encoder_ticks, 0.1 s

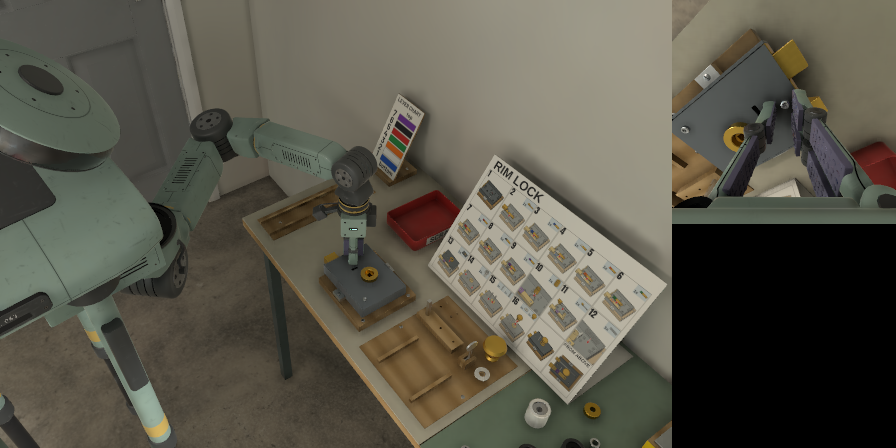R joints -43 94 77 119 80 99 145, 625 -117 66, -1 0 -100, 67 75 -1, 16. Torso joints 546. Base. Camera 21 -814 1106, 43 55 -72, 77 -63 -1
1555,3123,2928,3399,2953,3171,3698,16,546,0,0,2048

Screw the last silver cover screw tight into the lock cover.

1544,3148,2941,3398,2939,3146,3374,16,546,0,0,2048
